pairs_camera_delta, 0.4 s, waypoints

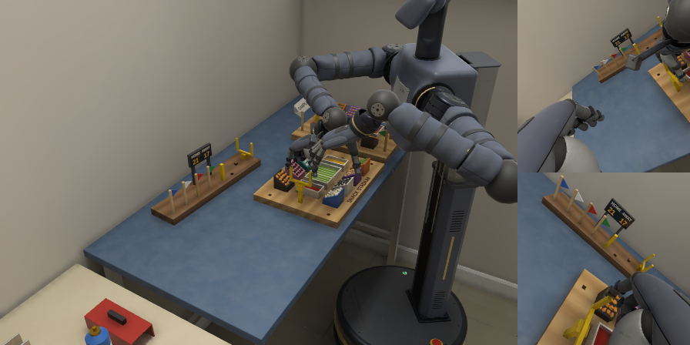R 138 -9 1569, 5 85 52, -84 -25 49, 58, tips 15 -2 124, 15 99 126, 7 45 63, -10 42 56, -22 41 51. L 203 -16 1256, 3 85 53, 89 21 -39, 96, tips 15 9 124, 21 -103 125, 4 -103 125, -12 -104 122, -27 -99 105. Base. Camera 976, -3 -85 -53

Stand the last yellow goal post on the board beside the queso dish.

R: position x=+0 y=+0 z=+0 grip=+3 thumb thumb_x=+0 thumb_y=-4 thumb_z=+0 index index_x=+0 index_y=+0 index_z=-1 middle middle_x=+0 middle_y=-1 middle_z=+10 ring ring_x=+0 ring_y=-2 ring_z=+6 little little_x=+0 little_y=-2 little_z=+5 | L: position x=+0 y=+0 z=+0 thumb thumb_x=+0 thumb_y=+0 thumb_z=+0 index index_x=+0 index_y=+0 index_z=+0 middle middle_x=+0 middle_y=+0 middle_z=+0 ring ring_x=+0 ring_y=+0 ring_z=+0 little little_x=+0 little_y=-3 little_z=-2 | base forward=+0 left=+0 turn_left=+0.0
